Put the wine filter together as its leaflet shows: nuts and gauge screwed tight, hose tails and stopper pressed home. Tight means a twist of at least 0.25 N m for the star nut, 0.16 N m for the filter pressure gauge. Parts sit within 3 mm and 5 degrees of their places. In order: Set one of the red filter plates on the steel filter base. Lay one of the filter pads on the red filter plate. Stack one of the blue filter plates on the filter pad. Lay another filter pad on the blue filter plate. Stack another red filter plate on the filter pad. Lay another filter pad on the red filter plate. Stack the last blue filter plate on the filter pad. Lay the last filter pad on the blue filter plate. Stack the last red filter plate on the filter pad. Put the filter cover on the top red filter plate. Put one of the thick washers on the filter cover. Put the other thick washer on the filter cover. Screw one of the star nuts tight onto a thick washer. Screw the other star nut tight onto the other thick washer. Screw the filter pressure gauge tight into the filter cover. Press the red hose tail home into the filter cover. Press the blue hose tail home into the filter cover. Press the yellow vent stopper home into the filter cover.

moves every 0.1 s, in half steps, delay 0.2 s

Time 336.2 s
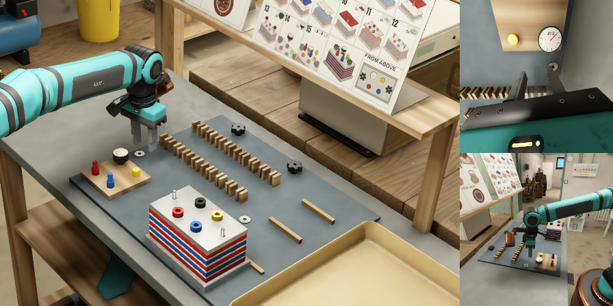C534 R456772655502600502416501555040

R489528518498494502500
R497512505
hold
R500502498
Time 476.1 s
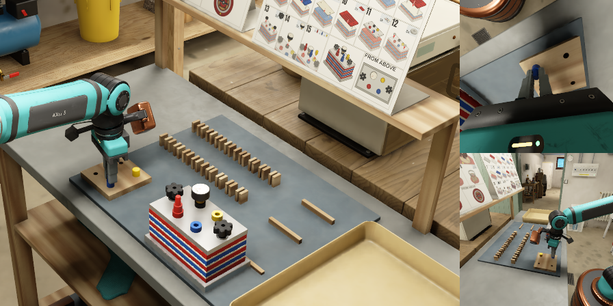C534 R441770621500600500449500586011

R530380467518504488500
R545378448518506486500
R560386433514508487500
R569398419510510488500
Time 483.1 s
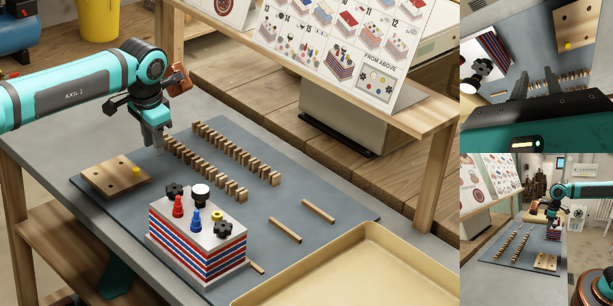C534 R464748617508599508436499577033

R448604588492486510500
R457604570490488510500
R470586545489492508500
R484560524493496507500
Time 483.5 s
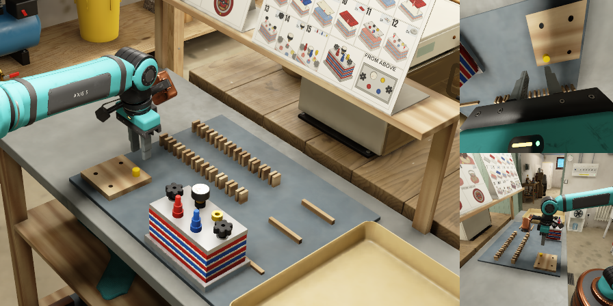C534 R456765632502600503430500571033

R493532507497498505500
R496516501498500502500
hold
hold
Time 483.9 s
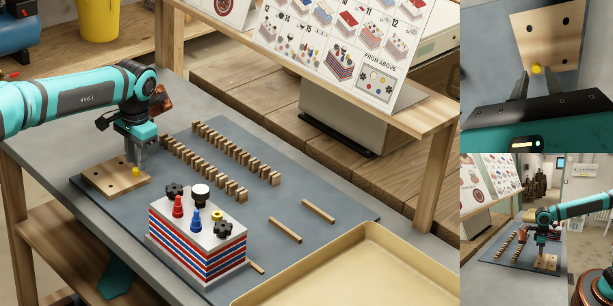C534 R454771634500600500429500570033

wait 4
R502498498
hold
hold
hold
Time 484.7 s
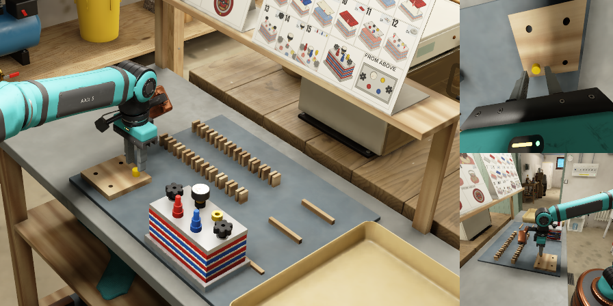C534 R454771634500600500429500570033

R500508498
R500516498
R500524498
R500524498
R500516498
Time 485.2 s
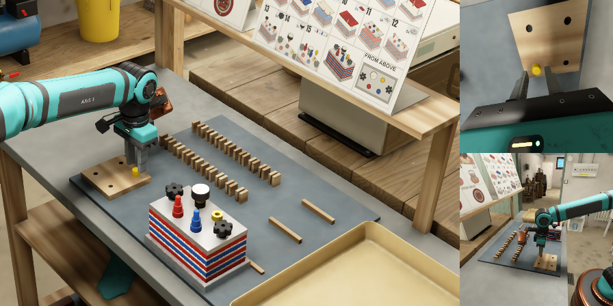C534 R454773634500600500429500570033

R500508498
hold
R500500498500500500467
hold
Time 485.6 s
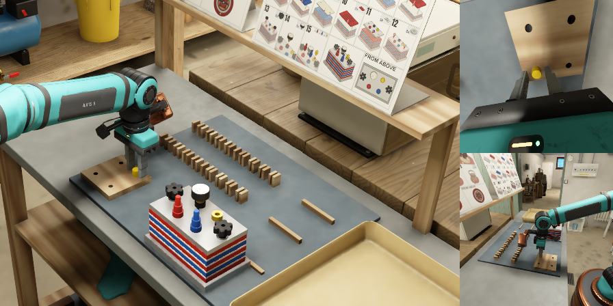C534 R455776634500600500429500570033

R500498498
hold
R500494498
R500480498
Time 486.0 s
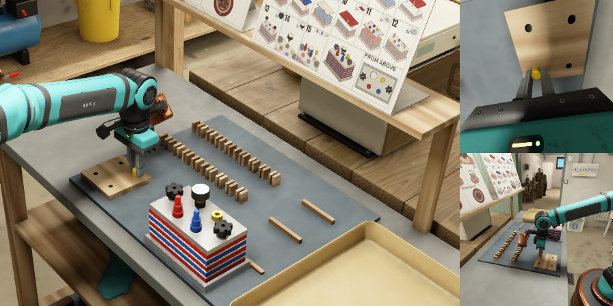C534 R455776634500600500429500570016

R501460496502500500500
R507426493507502495500
R513396485513506491500
R526378468516514489500
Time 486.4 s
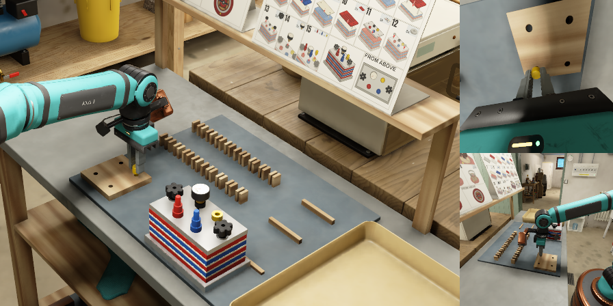C534 R455771633500600501429499571016

R539374451518522488500
R554382432516530489500
R563392418513536491500
R571406406509542494500
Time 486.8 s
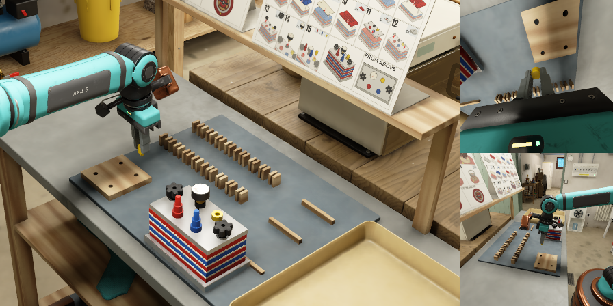C534 R461751627507599511437496578016

R576418399507544496500
R580432390505548497500
R583444386504550499500
R584456381502552502500
